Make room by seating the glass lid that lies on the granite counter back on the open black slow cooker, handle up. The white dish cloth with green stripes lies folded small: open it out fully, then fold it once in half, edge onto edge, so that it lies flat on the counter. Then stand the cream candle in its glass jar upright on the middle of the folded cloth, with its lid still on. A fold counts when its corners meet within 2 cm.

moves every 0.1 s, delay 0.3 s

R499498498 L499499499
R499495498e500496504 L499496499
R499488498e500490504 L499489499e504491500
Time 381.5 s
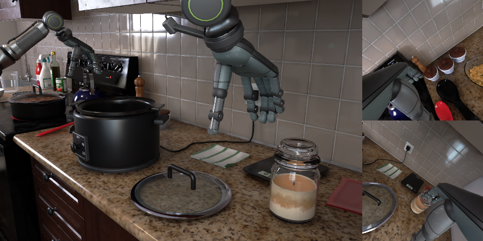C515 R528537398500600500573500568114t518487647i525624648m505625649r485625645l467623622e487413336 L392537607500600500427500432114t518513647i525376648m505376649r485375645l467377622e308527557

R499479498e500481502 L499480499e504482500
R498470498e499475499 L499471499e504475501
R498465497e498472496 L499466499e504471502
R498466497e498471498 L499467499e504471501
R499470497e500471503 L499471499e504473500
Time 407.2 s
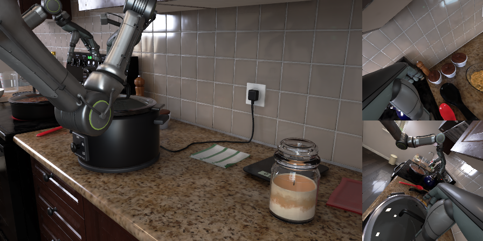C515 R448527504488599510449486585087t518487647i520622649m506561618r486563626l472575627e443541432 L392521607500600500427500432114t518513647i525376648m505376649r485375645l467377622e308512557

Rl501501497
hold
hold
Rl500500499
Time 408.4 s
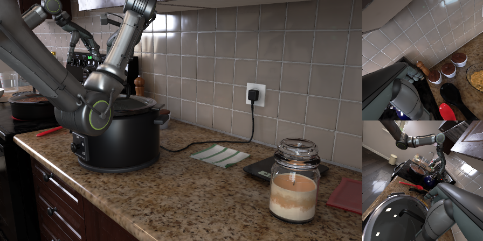C515 R448527504488599510449486585083t518487647i518624648m507552589r489548579l475547571e443541432 L392521607500600500427500432114t518513647i525376648m505376649r485375645l467377622e308512557

hold
hold
hold
R507494497500502500500t500507501i500493501
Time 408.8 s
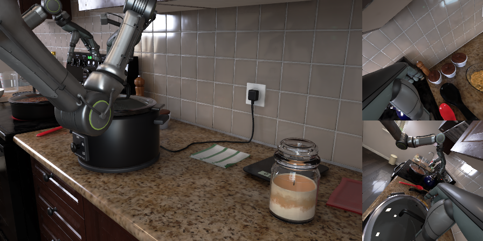C515 R448527504488599510449486585083t518487647i518624648m507552589r489548579l475547571e443541432 L392521607500600500427500432114t518513647i525376648m505376649r485375645l467377622e308512557

R517491497500505500500t500510501i500490501
R534496498499510499500t500512501i500488501
R549506499499514499500t500511500i500490500
R559517499498517499500t500511500i500490500
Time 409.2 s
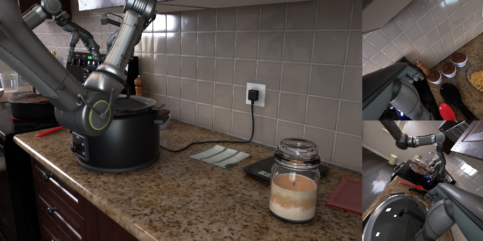C515 R449527504488599510450486585081t518489647i518622648m507552589r489548579l475547571e444540432 L392521607500600500427500432114t518513647i525376648m505376649r485375645l467377622e308512557

R562523499499518499500t500511500i500489500
R562527499498518498500t500511500i500489500
R562530499498518498500t500505500i500494500
R561532499497519498500t500503500i500495500
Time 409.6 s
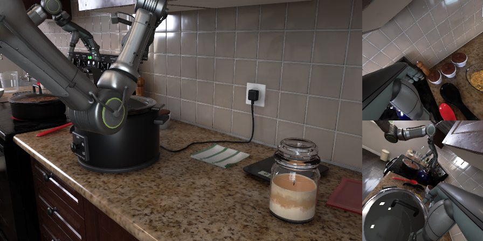C515 R462528504490599509461488591058t518504648i518607649m507552589r489548579l475547571e454539428 L392521607500600500427500432114t518513647i525376648m505376649r485375645l467377622e308512557

R560535499497519498500t500503500
R559537499497519498500t500502500i500497500
R558540498497519498500t500510499i500490499m500500497r499501497l500500498
R556542498497520498500t500502500i499500500m500500499r499500500l500499500
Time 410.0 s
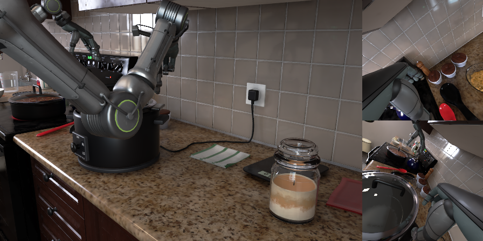C515 R482537505493599508480491598044t518513648i518597649m507552589r489548579l475547571e463540420 L392521607500600500427500432114t518513647i525376648m505376649r485375645l467377622e308512557

R553545499497520498500i500502500l500500501
R551546500497520498500m500500502
R550548500497520497500m500500501
R549549501498520498500
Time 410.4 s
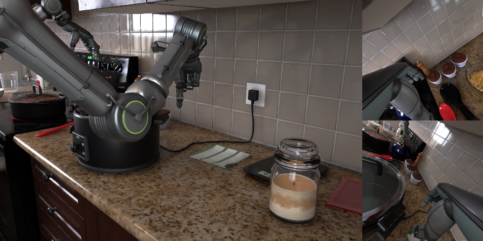C515 R501550505495600505501495600033t518520648i518590649m507552587r488548577l474547570e468539415 L392521607500600500427500432114t518513647i525376648m505376649r485375645l467377622e308512557

R547550501498520498500
R543549501498518498500
R538547500499516498500
R529540500499513498500
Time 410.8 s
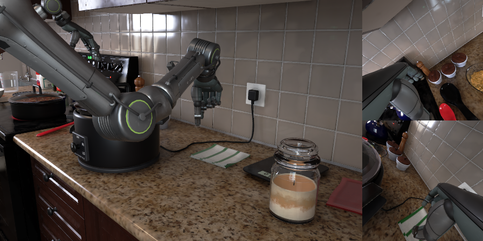C515 R518565506497600502523499597038t518517648i518594649m507552588r488548579l474547571e470539413 L392521607500600500427500432114t518513647i525376648m505376649r485375645l467377622e308512557

R520532499500509498500
R510520499
hold
hold
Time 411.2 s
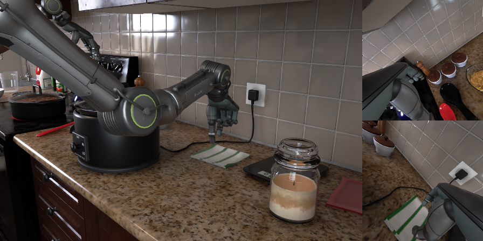C515 R531580506498600500541501591038t518517648i518594649m507552588r488548579l474547571e472536415 L392521607500600500427500432114t518513647i525376648m505376649r485375645l467377622e308511557

hold
hold
hold
R500509500500501500500
